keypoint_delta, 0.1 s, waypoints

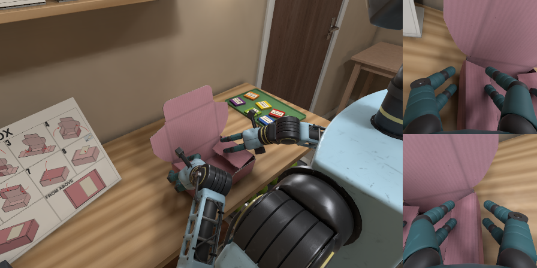R 111 587 706, -65 61 46, 71 28 64, 49, tips 19 -34 131, 19 32 131, -19 32 131, -19 -34 131. L -49 584 569, -36 59 72, 74 -29 61, 51, tips 19 34 131, 19 -33 131, -19 -33 131, -19 36 130. Base. Camera 659, 0 61 79, 100 -1 0

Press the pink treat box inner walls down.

R509495524485492460482521461t500499500i500503500m500502500r500498500 L480495496537494506535519508t500501500i500498500m500498500r500498500 B500499500
